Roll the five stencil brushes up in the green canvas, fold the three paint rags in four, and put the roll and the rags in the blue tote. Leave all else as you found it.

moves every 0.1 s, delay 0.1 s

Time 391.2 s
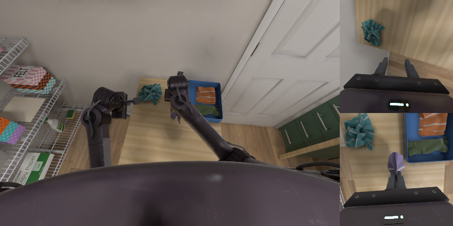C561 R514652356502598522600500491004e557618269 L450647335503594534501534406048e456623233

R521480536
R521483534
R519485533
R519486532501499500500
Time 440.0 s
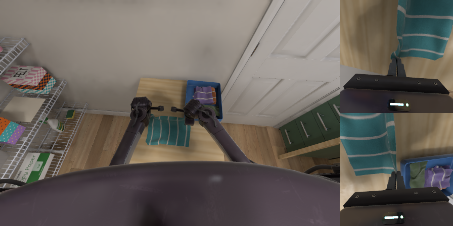C561 R530685340502597523508477597003e573622250 L471685345502597523491523403002e454623244

R499505485499500500500 L499503482
R499506484 L499504482
R498506483 L499506481
R498507482 L498507480
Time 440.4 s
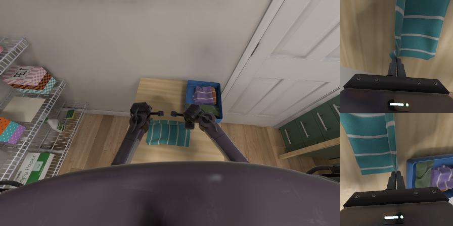C561 R529688333502597522508478597003e575622247 L471688337502597523491523403002e453623238

R498508481 L498508480
R498509480 L498510479
R499511481 L497510480499500500500
R498512482499500500500 L497512481e503500487
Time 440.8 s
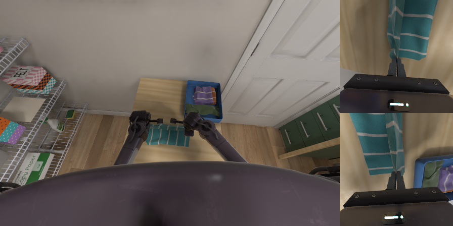C561 R529693326502597522508478597003e579621243 L470692329502598522491522403002e452623230

R498512483 L498513482499500500500e504499488
R498513484499500500500 L499513483499500501500e502499490
R499513486 L498513485e501499492
R499513488 L499514487e501499493
